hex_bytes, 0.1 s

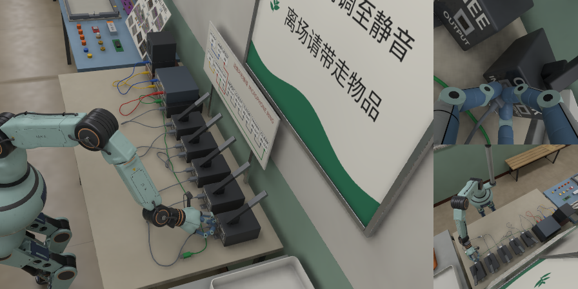R 154 1310 956, 81 52 29, 54 -44 -72, 5, tips 0 -14 145, 2 1 140, -14 8 145. Base. Camera 1358, 9 69 72, 99 -13 0

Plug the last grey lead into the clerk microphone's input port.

80C80A81D800800800E90800800800800800800800800800800800800
